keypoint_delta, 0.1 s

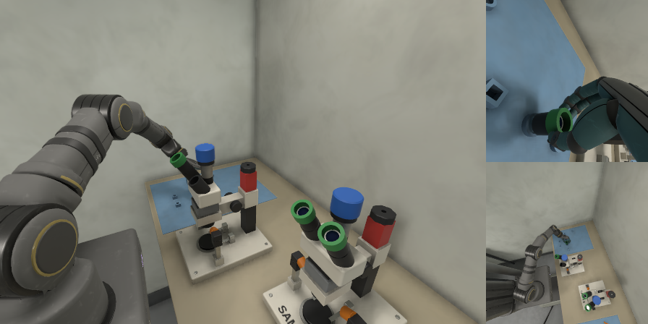R -166 442 711, 6 96 -29, 98 0 21, 27, tips 12 20 104, 18 60 105, 4 60 105. Base. Camera 1284, 0 44 90, 100 1 0

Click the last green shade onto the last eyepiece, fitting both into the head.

R500505500514499503485499497t504525492i499481494m500492498
